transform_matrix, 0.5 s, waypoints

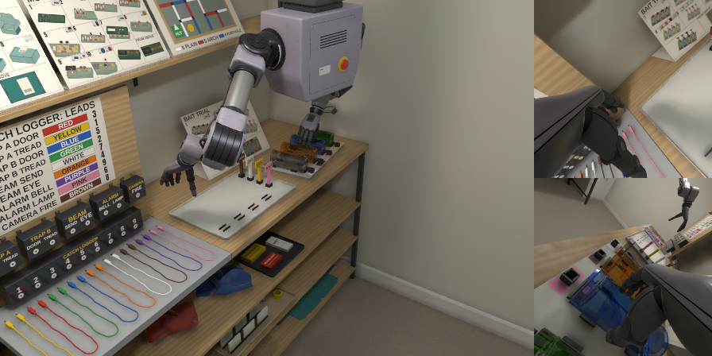R 395 -441 56, 12 4 -99, -34 94 0, 68, tips 15 7 124, 24 87 125, 5 92 125, -15 93 122, -36 87 110. L 246 377 204, 0 0 -100, -100 0 0, 96, tips 15 12 123, 26 -105 124, 5 -106 125, -16 -106 122, -40 -102 103. Base. Camera -1051 1169 1060, 65 -59 -49, -68 -73 -2
right matrix: -0.931 -0.344 0.121 0.395 -0.341 0.939 0.044 -0.441 -0.129 0.000 -0.992 0.056; gripper: 0.068; thumb: 0.015 0.007 0.124; index: 0.024 0.087 0.125; middle: 0.005 0.092 0.125; ring: -0.015 0.093 0.122; little: -0.036 0.087 0.110
left matrix: 0.000 -1.000 0.001 0.246 -1.000 0.000 0.001 0.377 -0.001 -0.001 -1.000 0.204; gripper: 0.096; thumb: 0.015 0.012 0.123; index: 0.026 -0.105 0.124; middle: 0.005 -0.106 0.125; ring: -0.016 -0.106 0.122; little: -0.040 -0.102 0.103
base: 0.000 0.000 0.000

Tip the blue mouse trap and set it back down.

right matrix: -0.932 -0.344 0.118 0.395 -0.341 0.939 0.038 -0.440 -0.124 -0.004 -0.992 0.050; gripper: 0.038; thumb: 0.015 0.017 0.124; index: 0.024 0.078 0.125; middle: 0.005 0.084 0.125; ring: -0.013 0.077 0.122; little: -0.034 0.077 0.109
left matrix: 0.000 -1.000 0.000 0.246 -1.000 0.000 0.000 0.377 0.000 0.000 -1.000 0.204
